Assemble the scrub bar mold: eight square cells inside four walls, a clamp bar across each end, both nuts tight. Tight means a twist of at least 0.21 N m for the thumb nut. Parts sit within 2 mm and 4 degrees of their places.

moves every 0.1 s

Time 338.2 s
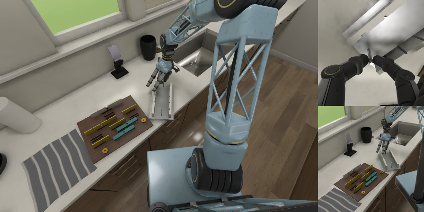C557 R511666412492599493430489429006t500484676i530625657m500513678r470622659e551521337

Rt500505500m500495500
Rt500505498i500500501m500493497
Rt500515493i500494505m500477489r500499500
Rt500524487i500493506m500464478r500496504
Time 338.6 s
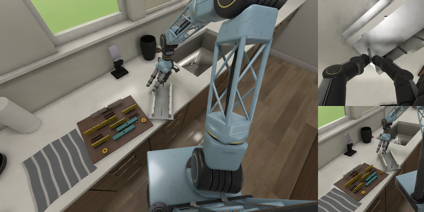C557 R511666412492599493430489429002t500486676i530621660m500511678r470620661e551521337

Rt500527485i500490508m500460474r500493506
Rt500528485i500493505m500459474r500493505
Rt500527485i500496503r500493505
Ri500498501r500493505
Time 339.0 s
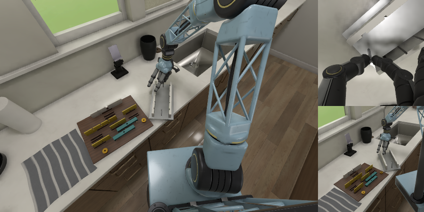C557 R511666412492599493430489429000t500487675i530608671m500510677r470612668e551521337

Rm500460474r500492505
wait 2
Ri500504497r500496502
Rr500496502
R500498500
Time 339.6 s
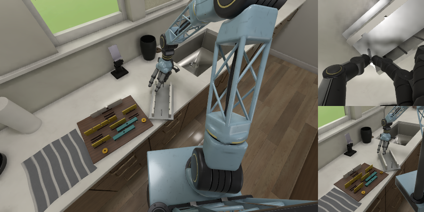C557 R511666412492599493430489429000t500487675i530602674m500510677r470602673e551521337

Rr500496502
hold
Rr500496502
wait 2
R501499501
R503499503
R505498505
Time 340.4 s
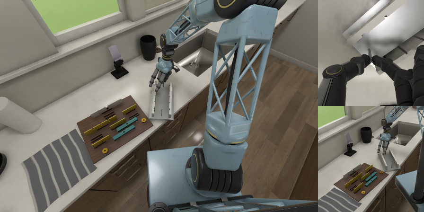C557 R511666412492599493430489429000t500487675i530602674m500511677r470597676e551521337

R506498506
R507499507
R508499508t500523488m500457473r500498500
R508499508
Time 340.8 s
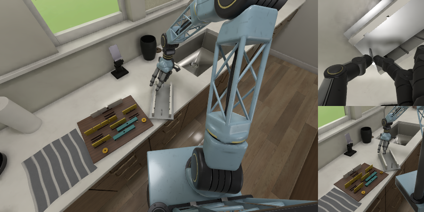C557 R512666413492599492430489429000t500491674i530602674m500514679r470597676e552521338

R508499508
R509499509t500520489m500455471r500499500
R509499509
R507499508501500499500
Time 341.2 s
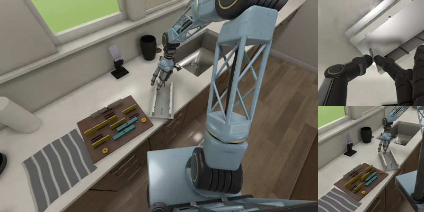C557 R514666415492599492430489429000t500492674i530602674m500515679r470594676e553522339

R506499506
hold
hold
hold
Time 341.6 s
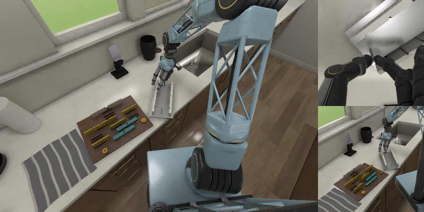C557 R515666416492599492430489429000t500491674i530602674m500515679r470594676e553522339

hold
R503499503
R504499505t500519489m500454470
R507499507
